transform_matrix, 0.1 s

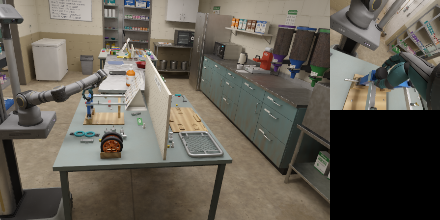R 418 127 207, -1 0 -100, -90 44 1, 39, tips 13 13 104, 18 65 105, 4 65 105. Base. Camera 634 -1554 831, 19 90 -38, 98 -18 8
matrix: -0.445 -0.896 -0.006 0.418 -0.896 0.445 0.005 0.127 -0.002 0.007 -1.000 0.207; gripper: 0.039; thumb: 0.013 0.013 0.104; index: 0.018 0.065 0.105; middle: 0.004 0.065 0.105
base: 0.000 0.000 0.000

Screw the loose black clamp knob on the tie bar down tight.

matrix: -0.430 -0.903 -0.002 0.418 -0.903 0.430 0.004 0.126 -0.003 0.003 -1.000 0.209; thumb: 0.012 0.013 0.104
